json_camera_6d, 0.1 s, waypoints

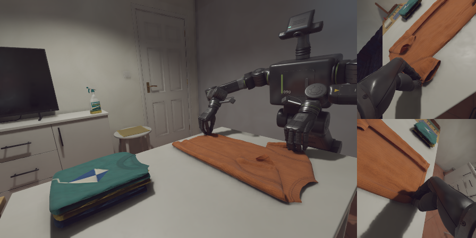R 163 76 862, 6 97 22, -81 18 -56, 0, tips 16 38 125, 22 51 126, 4 48 124, -13 47 122, -27 49 109. L 444 111 628, 6 97 23, 88 -16 45, 0, tips 14 -39 125, 20 -51 126, 4 -50 125, -13 -47 122, -28 -49 109. Base. Camera 293, -7 -97 -22
{"right": {"position": [0.163, 0.076, 0.862], "rotation": [0.581, 0.140, -0.802, -0.811, 0.177, -0.557], "gripper": 0.000, "thumb": [0.016, 0.038, 0.125], "index": [0.022, 0.051, 0.126], "middle": [0.004, 0.048, 0.124], "ring": [-0.013, 0.047, 0.122], "little": [-0.027, 0.049, 0.109]}, "left": {"position": [0.444, 0.111, 0.628], "rotation": [-0.469, -0.176, 0.866, 0.881, -0.158, 0.445], "gripper": 0.000, "thumb": [0.014, -0.039, 0.125], "index": [0.020, -0.051, 0.126], "middle": [0.004, -0.050, 0.125], "ring": [-0.013, -0.047, 0.122], "little": [-0.028, -0.049, 0.109]}, "base": [0.000, 0.000, 0.000]}

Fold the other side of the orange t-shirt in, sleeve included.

{"right": {"position": [0.163, 0.080, 0.864], "rotation": [0.581, 0.147, -0.800, -0.811, 0.185, -0.555], "gripper": 0.000, "thumb": [0.020, 0.079, 0.101], "index": [0.018, 0.026, 0.113], "middle": [0.005, 0.039, 0.119], "ring": [-0.013, 0.047, 0.122], "little": [-0.027, 0.049, 0.109]}, "left": {"position": [0.445, 0.114, 0.628], "rotation": [-0.476, -0.168, 0.863, 0.877, -0.167, 0.451], "gripper": 0.000, "thumb": [0.021, -0.081, 0.102], "index": [0.019, -0.027, 0.114], "middle": [0.005, -0.039, 0.119], "ring": [-0.013, -0.048, 0.122], "little": [-0.028, -0.050, 0.109]}, "base": [0.000, 0.000, 0.000]}
